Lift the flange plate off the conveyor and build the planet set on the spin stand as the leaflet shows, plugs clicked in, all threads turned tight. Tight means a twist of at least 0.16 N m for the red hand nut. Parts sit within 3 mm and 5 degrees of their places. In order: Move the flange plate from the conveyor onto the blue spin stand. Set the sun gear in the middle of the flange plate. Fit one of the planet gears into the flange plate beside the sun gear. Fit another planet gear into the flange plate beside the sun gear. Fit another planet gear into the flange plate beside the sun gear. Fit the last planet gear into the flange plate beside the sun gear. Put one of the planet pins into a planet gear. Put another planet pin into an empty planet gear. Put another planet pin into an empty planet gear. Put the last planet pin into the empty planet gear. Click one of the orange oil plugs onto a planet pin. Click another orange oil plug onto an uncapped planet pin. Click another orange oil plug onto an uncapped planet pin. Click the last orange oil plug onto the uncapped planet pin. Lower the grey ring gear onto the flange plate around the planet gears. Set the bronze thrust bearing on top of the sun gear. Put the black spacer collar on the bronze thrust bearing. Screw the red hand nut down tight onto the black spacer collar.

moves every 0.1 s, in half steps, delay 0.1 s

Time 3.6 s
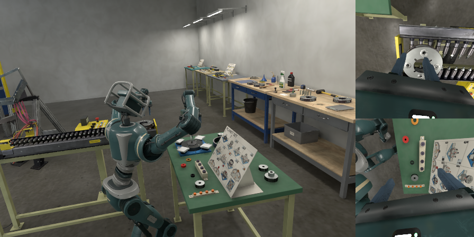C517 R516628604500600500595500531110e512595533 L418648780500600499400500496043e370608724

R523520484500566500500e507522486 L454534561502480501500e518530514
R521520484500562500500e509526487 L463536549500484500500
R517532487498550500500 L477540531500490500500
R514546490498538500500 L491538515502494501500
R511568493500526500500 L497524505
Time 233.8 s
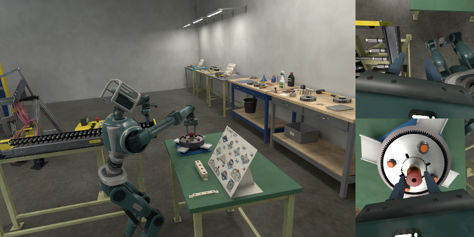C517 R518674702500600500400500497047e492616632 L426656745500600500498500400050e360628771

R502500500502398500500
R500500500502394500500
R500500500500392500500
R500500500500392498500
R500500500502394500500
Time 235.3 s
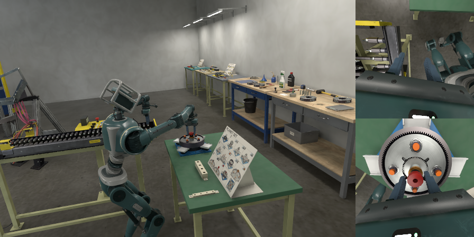C517 R518674702500600500597500475047e493621632 L426656745500600500498500400050e361628771

R500500500502392500500
R502500500502392500500
R500500500500394500500
R500500500500394498500
R500500500502392500500
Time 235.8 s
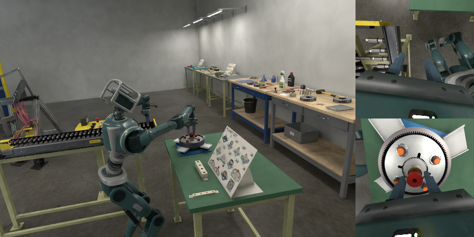C517 R518674702500600500573500569047e494623631 L426656745500600500498500400050e361628771

R500500500502392500500
R500500500502394500500
R500500500500392500500
R500500500500396500500
R500500500500430500500
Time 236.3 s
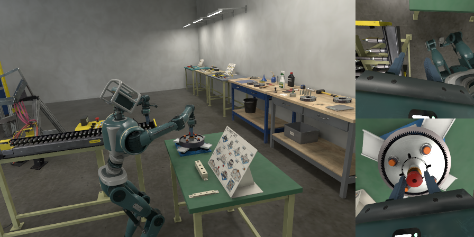C517 R518674702500600500481500598047e494624631 L426656745500600500498500400050e361628771

R500500500500472500500
R500500500
R500500500500500500460
R500500500500500500460
R500500500500500500460
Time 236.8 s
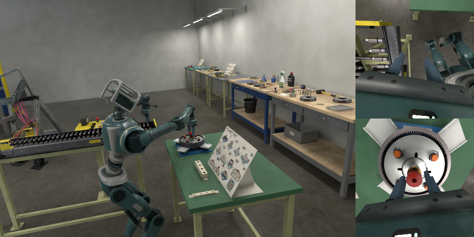C517 R518674702500600500451500587044e494625631 L426656745500600500498500400050e361628771

R500500502502500500490
R500500500502504500490
R500500500500536500490
R500500502500578500500
R500500502500602500500e498490500
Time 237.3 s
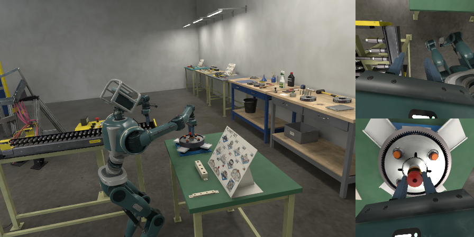C517 R518674702500600500461500592036e494625631 L426656745500600500498500400050e361628771

R500500500498608500500
R500500500498606500500
R500500500498608500500
R500500500499608502500
R498500500499606502500
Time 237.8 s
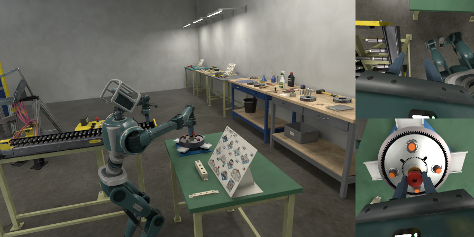C517 R518674702501600500563499578036e494623631 L426656745500600500498500400050e361628771

R498500500499608502500
R498500500499608502500
R498500500499608502500
R498500500499608504500
R498500500499606504500
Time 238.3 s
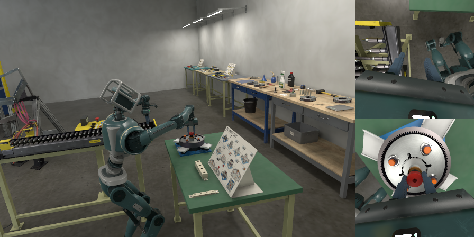C517 R519674702502600500600498498036e494622631 L426656745500600500498500400050e361628771

R498500500499608504500
R498500500499608504500e495490505
R498500500499608504500
R498502500501608504500
R499502502501608504500
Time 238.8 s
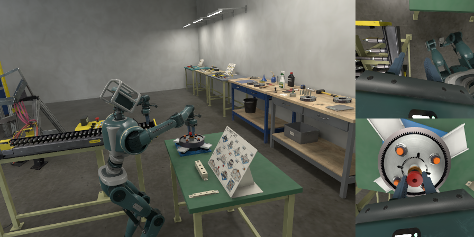C517 R519675702501600499543499410036e493619632 L426656745500600500498500400050e360628771

R499502502501608504500
R499502502500606502500
R499502502500606502500
R499502502500608502500
R499502502500608502500
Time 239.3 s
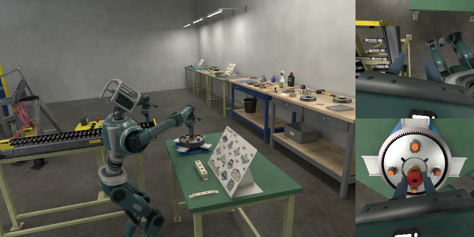C517 R519675702500600500447500415036e492618632 L426656745500600500498500400050e360628771

R499502502500608502500
R499502502500606502500
R499502502500604502500
R499502502500572502500
R499502502500528502500
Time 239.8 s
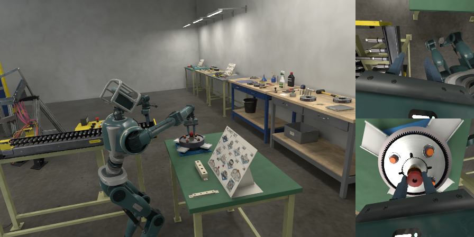C517 R519675702501600500401501489036e492616632 L426656745500600500498500400050e360628771

hold
R499500502500500502500
R500500500500500500500
hold
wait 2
R500500502500500500511
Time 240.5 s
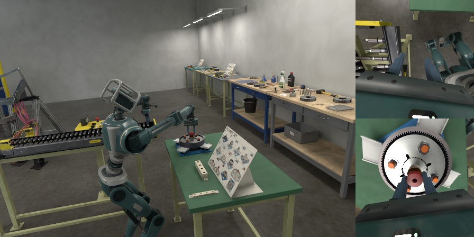C517 R519675702501600500400501502036e492616632 L426656745500600500498500400050e360628771

hold
hold
hold
R500500498500498500500
R500500498500470502500
